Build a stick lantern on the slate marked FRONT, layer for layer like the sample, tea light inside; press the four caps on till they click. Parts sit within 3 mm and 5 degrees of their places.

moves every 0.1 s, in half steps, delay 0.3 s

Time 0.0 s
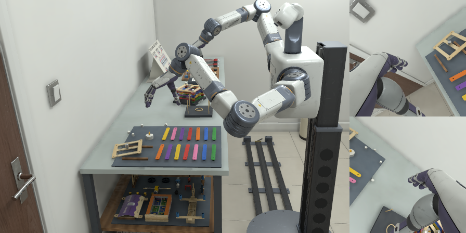C521 R517613715500600500401500513096t515488623i521606624m504606625r487607622l472604602e613551755 L480616582500600500599500488096t515512623i521394624m504394625r487393622l472396602e546614524

hold
L507502495
L519502488
L538504473
L562508458
L579510447
L586510440
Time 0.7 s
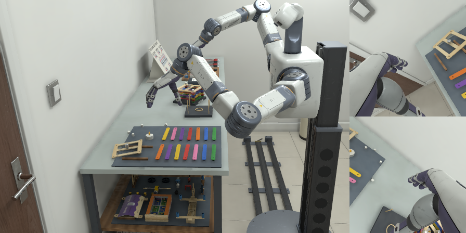C521 R517613716500600500401500513096t515488623i521606624m504606625r487607622l472604602e613551755 L483616580500600500599500488096t515512623i521394624m504394625r487393622l472396602e547614522

L588510441
L588510441
L588510443
L588510441
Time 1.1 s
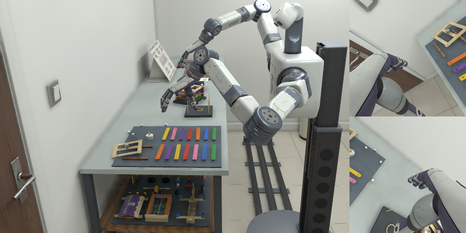C521 R517613715500600500401500513096t515488623i521606624m504606625r487607622l472604602e613551755 L498618569500600500599500488096t515512623i521394624m504394625r487393622l472396602e561615511

L586512442
L581510446e662426477
L567508455e634440495
L548504467
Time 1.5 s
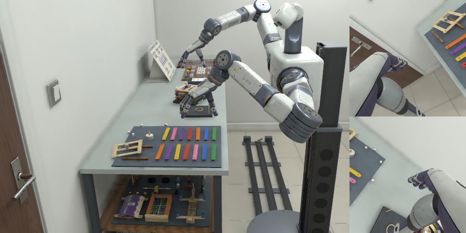C521 R517613715500600500401500513096t515488623i521606624m504606625r487607622l472604602e613551755 L516621557500600500599500488096t515512623i521394624m504394625r487393622l472396602e586609498

L524504483
L508502491
hold
hold
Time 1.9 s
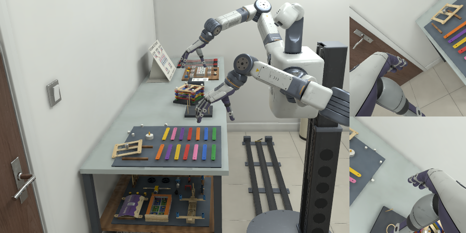C521 R518613716500600500401500513096t515488623i521606624m504606625r487607622l472604602e613551755 L529622549500600500599500488096t515512623i521394624m504394625r487393622l472396602e614597496

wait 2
Rr500498500
Ri501500500m501500500r500475500l501490505
Ri502500500m502500500r501445484l504460505
Rr502440459l507438484
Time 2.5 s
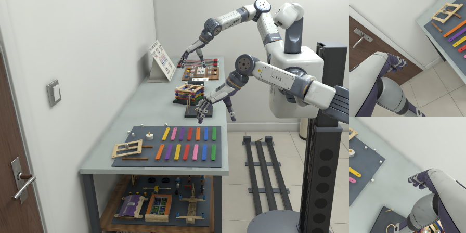C521 R517613715500600500401500513096t515488623i521606624m504606625r487607622l472604602e613551755 L529622549500600500599500488096t515512623i521394624m504394625r487393622l472396602e616596496

Ri502500500r503460446l506447457
Rr501486460l503474455
Rr501498482l500496471
Rr500500495l500500493
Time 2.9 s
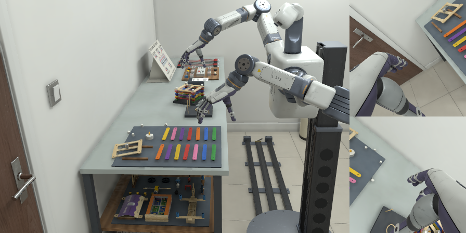C521 R517613715500600500401500513096t515488623i523605624m506606625r488554607l476565607e613551755 L529622549500600500599500488096t515512623i521394624m504394625r487393622l472396602e616596496

R500498500l501500498
R500490500l501500498e500490500 L500490500e500490500
R500474500e500474500 L500474500e500474500
R500458500e500460500 L500458500e500460500
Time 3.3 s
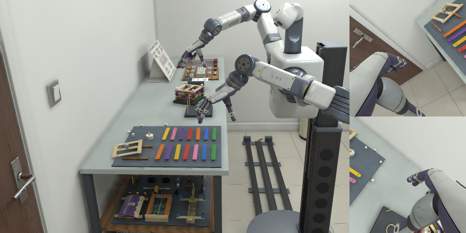C521 R517613715500600500401500513096t515488623i524605624m506606625r490540567l478539562e613551755 L529622549500600500599500488096t515512623i521394624m504394625r487393622l472396602e616596496

R500448500e502454498 L502448500e496458499
R500448500e502456498 L502448500e496458499
R500454500e500458500 L500454500e498460500
R500458500e500458500 L500458500e498458500
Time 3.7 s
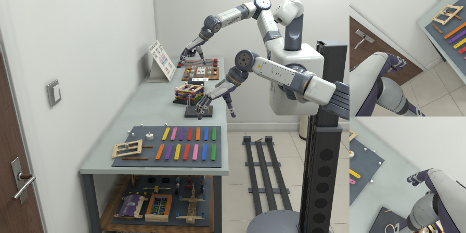C521 R517608715500600500401500513096t515488623i524605624m506606625r490540566l479539560e613547755 L529617549500600500599500488096t515512623i521394624m504394625r487393622l472396602e616592496

R500458500e500456500 L500458500e500456500
R500458500e500456500 L500458500e500456500
R500462500e498458502 L500462500e504454501
R500476500e498464502 L500476500e506458501
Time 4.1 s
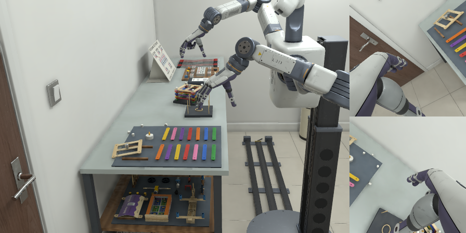C521 R517598715500600500401500513096t515488623i524605624m506606625r490540566l479539560e613538754 L529607549500600500599500488096t515512623i521394624m504394625r487393622l472396602e615583496

hold
hold
hold
hold
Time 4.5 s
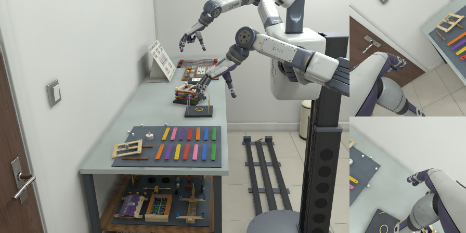C521 R517590715500600500401500513096t515488623i524605624m506606625r490540566l479539560e613529755 L529600549500600500599500488096t515512623i521394624m504394625r487393622l472396602e616574496

L500498500
L500498500 B500500499
B500505490
B500513474
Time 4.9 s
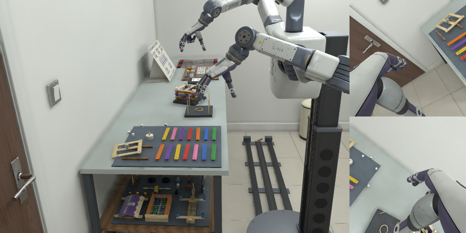C521 R517590715500600500401500513096t515488623i524605624m506606625r490540566l479539560e613529755 L529600549500600500599500488096t515512623i521394624m504394625r487393622l472396602e616573496

B500522457
R499498494 B499526449
B498525452
B498518464
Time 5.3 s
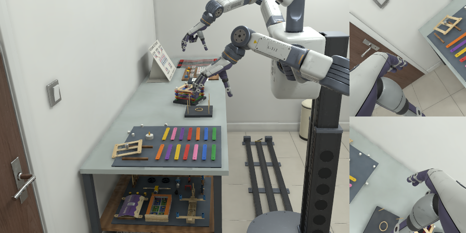C521 R521591719500600500402500518096t515488623i524605624m506606625r490540566l479539560e616529753 L525600552500600500598500483096t515512623i521394624m504394625r487393622l472396602e611573494

B499508482
hold
hold
hold
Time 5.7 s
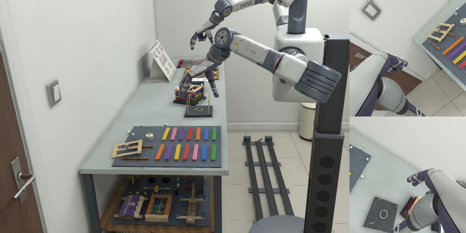C521 R532590721500600500405500530096t515488623i524605624m506606625r490540566l479539560e632529744 L514600555500600500595500470096t515512623i521394624m504394625r487393622l472396602e591573488

hold
hold
hold
hold
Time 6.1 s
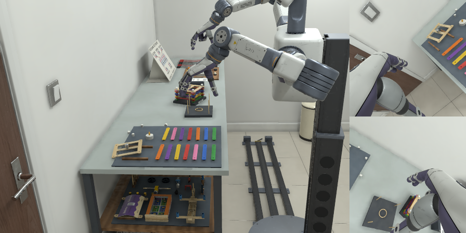C521 R532590723500600500405500530096t515488623i524605624m506606625r490540566l479539560e633529744 L514600557500600500596500470096t515512623i521394624m504394625r487393622l472396602e591573489

hold
hold
R502500502
R502500509496504501500
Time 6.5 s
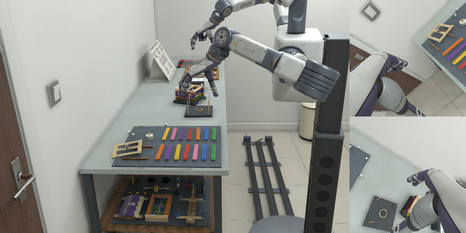C521 R532590722500600500405500530096t515488623i524605624m506606625r490540566l479539560e633529744 L514600556500600500596500470096t515512623i521394624m504394625r487393622l472396602e591573489

R505500517493506503500
R506502528491508504500
R509504535487510503500
R510506539483512505500e528528520
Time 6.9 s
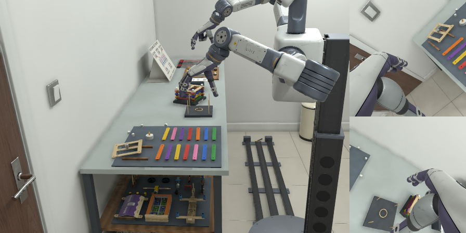C521 R532590723500600498405500531096t515488623i524605624m506606625r490540566l479539560e633529744 L514600556500600500596500470096t515512623i521394624m504394625r487393622l472396602e591573489

R513508544480514506500e534534522
R514512548478516508500e538542524
R516518550476518507500
R518526551472518508500
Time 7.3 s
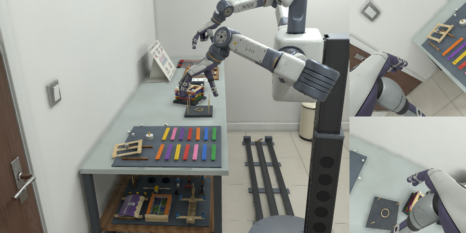C521 R534591730496599489408501538096t515488623i524605624m506606625r490540566l479539560e638534748 L514600556500600500596500470096t515512623i521394624m504394625r487393622l472396602e591573489

R516534548468518508500e536574532
R515542546466516507500e535576528
R512550539463516509500e531586527
R508560528460514508500e525598526
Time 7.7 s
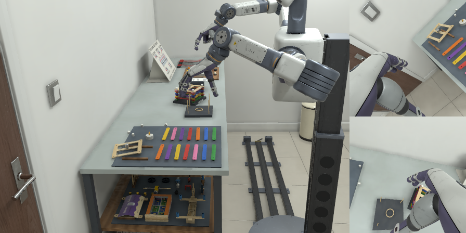C521 R537595739488595471413504549096t515488623i524605624m506606625r490540566l479539560e646545754 L514600556500600500596500470096t515512623i521394624m504394625r487393622l472396602e591573489

R503566517458514507500
R495574505456512507500
R486578489454508507500
R478582471452504506500e486622507
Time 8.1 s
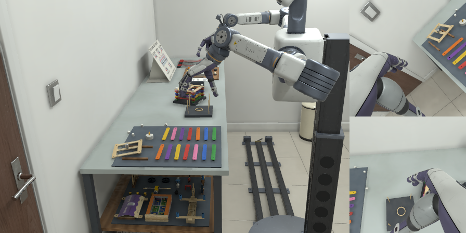C521 R539606746478583449418513556096t515488623i524605624m506606625r490540566l479539560e652563760 L514600556500600500596500470096t515512623i521394624m504394625r487393622l472396602e591573489

R467580452452500504500e471628502
R459578432452498504500e460626494
R449570412454494505500e450616487
R445568392454490503500e437614479
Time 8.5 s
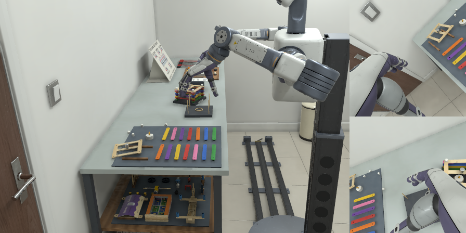C521 R535621741472560425420528553096t515488623i524605624m506606625r490540566l479539560e653586763 L514600556500600500596500470096t515512623i521394624m504394625r487393622l472396602e591573489

R440558377456486503500e424606472
R436550368463482502500e413596465
R431544361473480502500e402584459
R427538362487478503500e389570452
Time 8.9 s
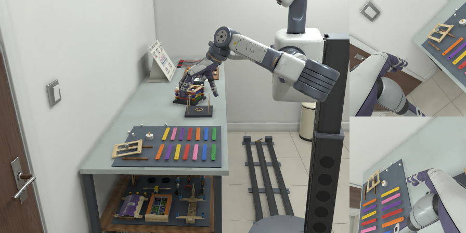C521 R525634722476532408417541537096t515488623i524605624m506606625r490540566l479539560e642611760 L514600556500600500596500470096t515512623i521394624m504394625r487393622l472396602e591573489

R422540367501476504500e380552448
R416542374515474505500e370532446
R412544383531474509500e367508443
R412542394543472511500e367490441
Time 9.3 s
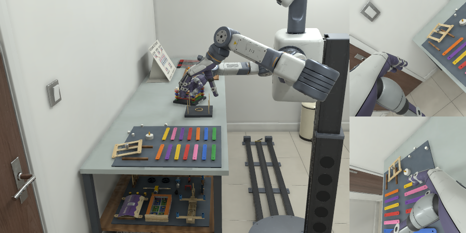C521 R511643694490516402412544516096t515488623i524605624m506606625r490540566l479539560e623629752 L514600556500600500596500470096t515512623i521394624m504394625r487393622l472396602e591573489

R415538410550474513500e374472441
R418532423558476514500e380458440
R421522438560478517500e392448439
R427514450562478517500e401442436
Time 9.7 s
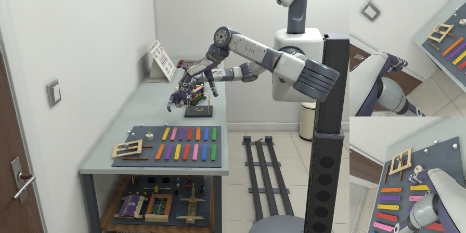C521 R494652671508537408407536507096t515488623i524605624m506606625r490540566l479539560e596633740 L514600556500600500596500470096t515512623i521394624m504394625r487393622l472396602e591573489

R431504461560480517500e413438437
R436492472558484516500e424434441
R438482483556486518500
R443474490554488517500
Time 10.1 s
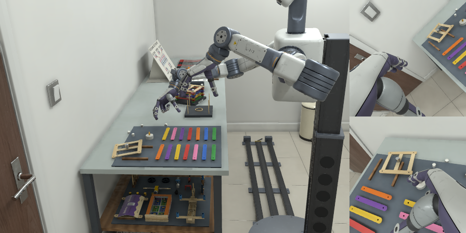C521 R478658659515573433403523503096t515488623i524605624m506606625r490540566l479539560e573623727 L514600556500600500596500470096t515512623i521394624m504394625r487393622l472396602e591573489

R450470496548490516500
R455466499544492515500
R460466504538494514500
R467468503532496511500
